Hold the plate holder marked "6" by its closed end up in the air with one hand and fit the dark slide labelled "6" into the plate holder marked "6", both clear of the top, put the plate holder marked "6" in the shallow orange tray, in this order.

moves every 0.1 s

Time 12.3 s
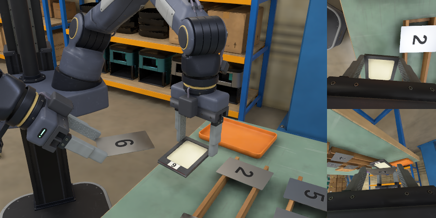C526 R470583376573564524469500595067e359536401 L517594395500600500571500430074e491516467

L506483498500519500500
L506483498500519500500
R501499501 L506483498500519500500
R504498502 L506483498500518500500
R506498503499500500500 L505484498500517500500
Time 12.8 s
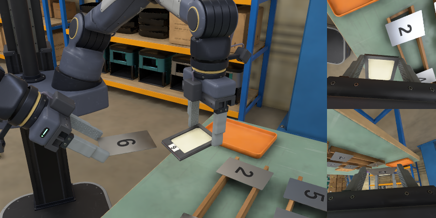C526 R472583377573564524469500595067e360536401 L521586394500600500544500410074e492517466

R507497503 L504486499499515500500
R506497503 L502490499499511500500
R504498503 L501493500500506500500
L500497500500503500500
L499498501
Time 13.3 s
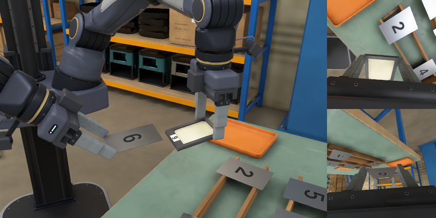C526 R474582378573564523469500595067e362536401 L522582393500600500531500405074e492518466

hold
hold
R498502500
R498505500
R498510500500500499500
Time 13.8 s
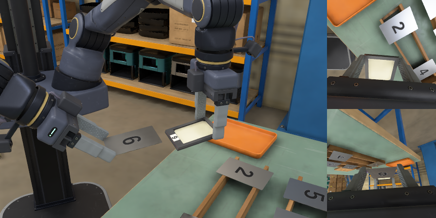C526 R474584377573564523469501595067e362537401 L522582393500600500531500405074e492518466

R498513500
R498515500501500498500
R498515501
R500511501
R501506502500500499500
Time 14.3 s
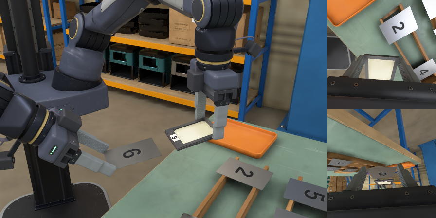C526 R474591377574563524469500595067e361541400 L522582393500600500531500405074e492518466

R502502502
R501499501
R501498501
hold
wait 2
R500499501
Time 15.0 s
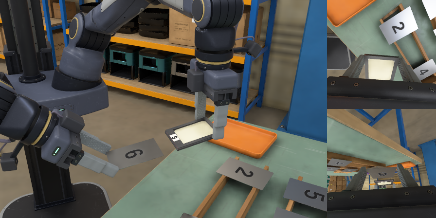C526 R475591377575562524469500595067e362542400 L522582393500600500531500405074e492518466

R501498502
R503497503
R504497503
R504497502
R504497502500500499500
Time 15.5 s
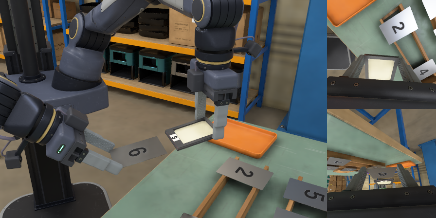C526 R477590378575562524469500595067e364542400 L522582393500600500531500405074e492518466

R504497503
R505497504
R505497503
R504498502
R504498502
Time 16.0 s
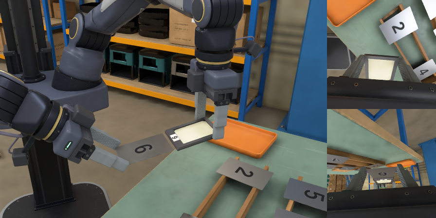C526 R479590379575562524469501595067e366542400 L522582393500600500531500405074e492518466

R504497503
R504497503
R504498502
R503499502
hold
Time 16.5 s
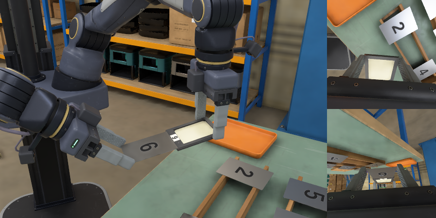C526 R482589380575562524469500595067e368542401 L522582393500600500531500405074e492518466

hold
hold
hold
R501498501
R504498502500500499500
R510498505
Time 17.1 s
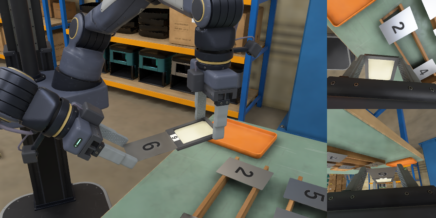C526 R483589380575561524469500595067e369542401 L522582393500600500531500405074e492518466

R514497506e513509502
R518496508500500499500e517508504
R520496508
R522495509
R521495508
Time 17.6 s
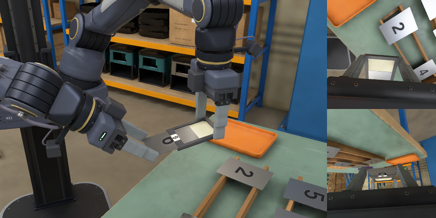C526 R493587384576561524469501595067e378544404 L522582393500600500531500405074e492518466

R520494508
R520495508 L497499500
R515496507
R511496506
R506497504
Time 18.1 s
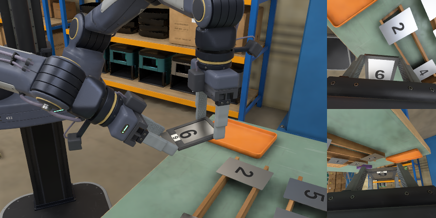C526 R502586387576561524469501595067e387545408 L522582393500600500531500405074e492518466

R503498503
R501498502
hold
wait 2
R499499501
R498499501501500499521
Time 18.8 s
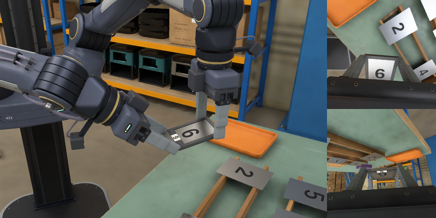C526 R502586387576561524469501595067e388545409 L523582393500600500531500405074e492518466

hold
hold
hold
hold
hold
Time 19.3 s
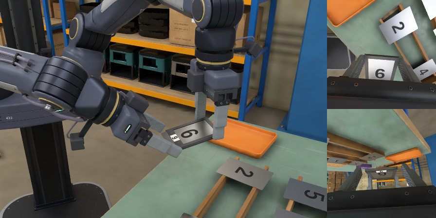C526 R502586387576560525469500595088e388546408 L522582393500600500531500405074e492518466

R497499500
R493498499 L502499503
R488496497 L505499506500499500500
R480494495 L511502514499496501500
R474493493 L515505521499493502500
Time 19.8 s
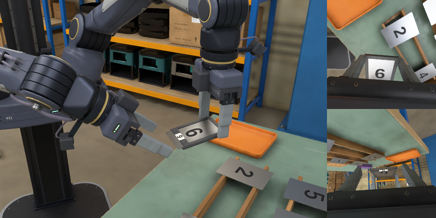C526 R497584385576560524470500595088e383544406 L526583397499600499534500406074e493518468

R470491491 L521508530498490502500
R471492492 L523511536498487503500
R477493494 L524513540497485504500
R484496496 L525515542497485504500
R493498499 L523515540497485504500
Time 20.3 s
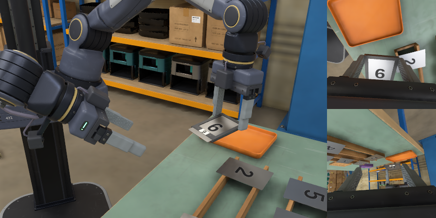C526 R486581381576560524470500595088e371540403 L538590416494600494556498417074e500513482

R497499500 L523515540497485504500
L524515540498485504500
L524514540498486504500
L521513537498487503500
L518510532498488502500
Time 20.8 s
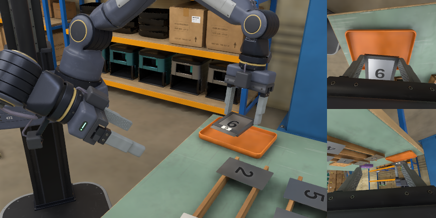C526 R486581381576560525469500595088e371540402 L550598435489599487575499434074e506513495

R498499501 L512507522498492502500
L508504515499495501500
L503501506
L500499503500499500500
hold
hold
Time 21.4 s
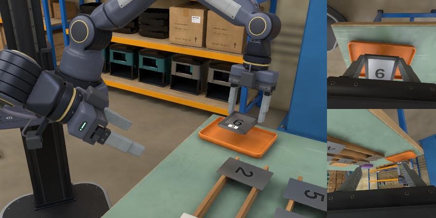C526 R486581381576560525469500595088e371540402 L554600440489598485579500439074e507513499

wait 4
R498498500
hold
L498499500
hold
L498501499
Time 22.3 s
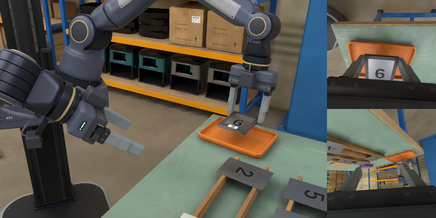C526 R486581381576560525469500595088e371540402 L553600440489598485579500439074e507513499

L498504499
L497510497e505508499
L496516497
L496518497
L497515499499499500500
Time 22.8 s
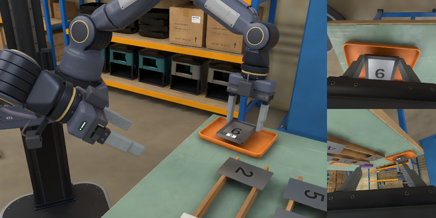C526 R486581381576560525469500595088e371540402 L553607438489598485579500439074e509516498

L498511500
L499506501
L499503501501500500510
hold
hold
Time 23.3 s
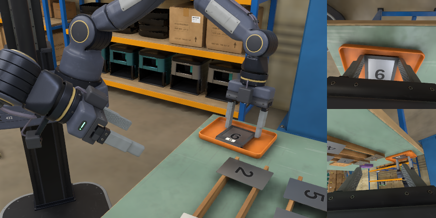C526 R486581381576560525469500595088e371540402 L552610438488598484580500440074e510518498

hold
hold
hold
hold
hold
L499493500
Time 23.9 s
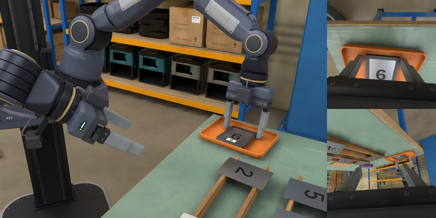C526 R486581381576560525469500595088e371540402 L552610438488598485580500440084e510518498

L499484500
R498499501 L499471500
L499461501
L499455501
L499457500
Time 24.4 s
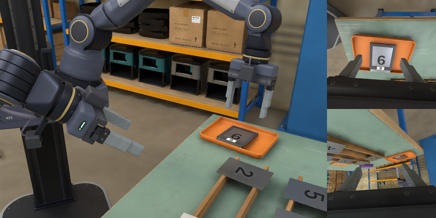C526 R485581381576560525469500595088e371540402 L552593438488598485580500440084e506512500

L499465500
L498478500
L498489501
hold
L499499501
hold
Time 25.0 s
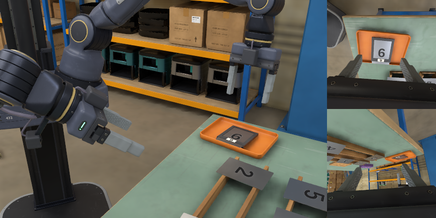C526 R486581381576560525469500595088e371540402 L552585438488598485580500440084e504509500

L499500500500500499503
L499505500
L499512500502500498500
L499525500504500497500
L499535499505501496500
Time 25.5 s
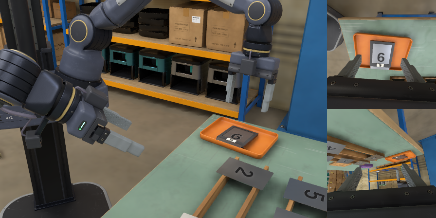C526 R485581381576560525469500595088e371540402 L552593438491599489580500440087e505510499

L500538500505500496500
L499537500504500496500
L499528500
L499521501
L499513501
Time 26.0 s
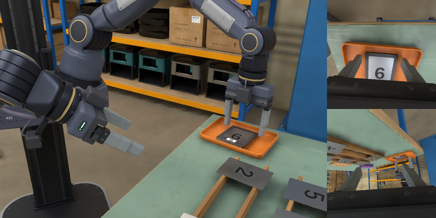C526 R486581381576560525469500595088e371540402 L553609438495600493579500439087e507516494

L499507501
hold
hold
L498499500500500499460
L498499500500500499460
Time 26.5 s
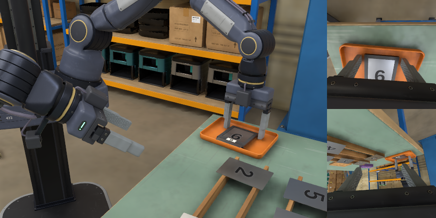C526 R485581381576560525469500595088e371540402 L553610438496600493579499439087e508516494

L499498500500500500460
hold
hold
L498499500500500500460
L498499501500500500490
L499499501500500500490
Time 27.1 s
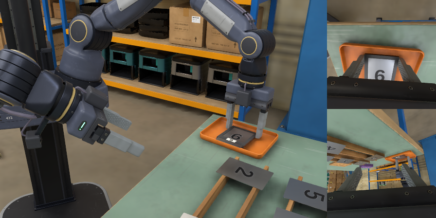C526 R486581381576560525469500595088e371540402 L553610438495600493580500439074e508516494

L499499501500500500490
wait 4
L499498501
L499497501
L501496502501500499500
L502495504
L502497504502500498500
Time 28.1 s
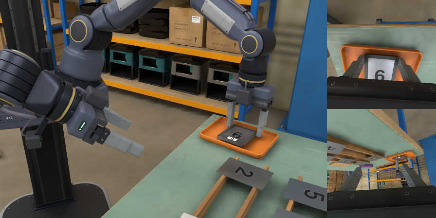C526 R485581381576560525469500595088e371540402 L554609439496600495580500439074e508516494

L502499504502500498500
L500501503502500498500
L500502503502500499500
L499501502502500499500
L499501501502500499513
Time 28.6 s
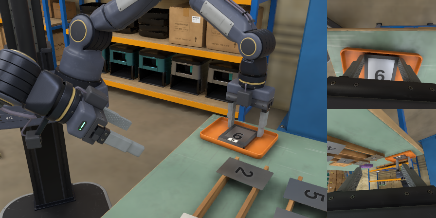C526 R486581381576560525469500595088e371540402 L554610440499600499580500439074e507516493

hold
hold
hold
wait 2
L499492500
L499483500
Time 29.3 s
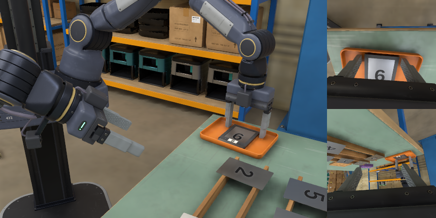C526 R486581381576560525469500595088e371540402 L554610440499600499579500439087e507516492

L499470500
L499461501
L499455501
L499456501
L499465501
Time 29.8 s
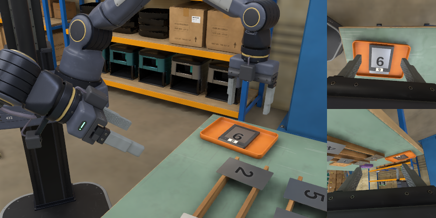C526 R485581381576560525469500595088e371540402 L554591440499600499579500439087e503509495

L499477501
L499489501
hold
hold
hold
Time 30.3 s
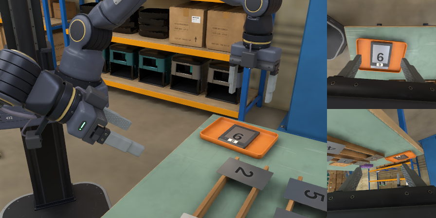C526 R486581381576560525469500595088e371540402 L555585440499600499579500439087e502508495

hold
hold
hold
hold
hold
